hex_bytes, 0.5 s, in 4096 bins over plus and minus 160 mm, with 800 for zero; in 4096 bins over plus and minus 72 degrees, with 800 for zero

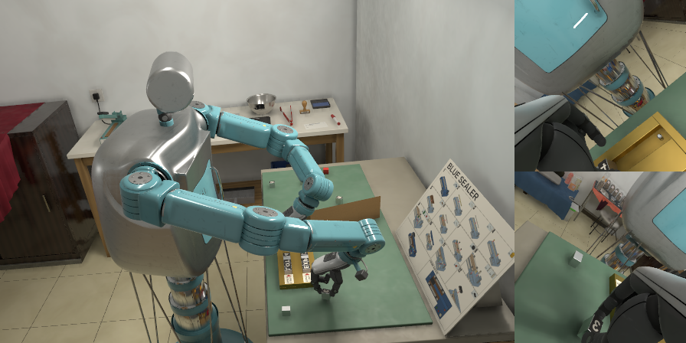R 104 869 871, 1 100 0, -93 1 37, 6, tips 15 32 124, 15 64 125, 6 44 71. L 5 845 1057, 1 100 -1, 100 0 10, 22, tips 16 -21 125, 15 -72 126, 6 -44 69. Base. Camera 912, -5 48 87, 100 10 0

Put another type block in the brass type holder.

6679E660D833818C35FFF8008008008008008008028037CAE4698F784801808548C4480080080080080080080080B82F800800800
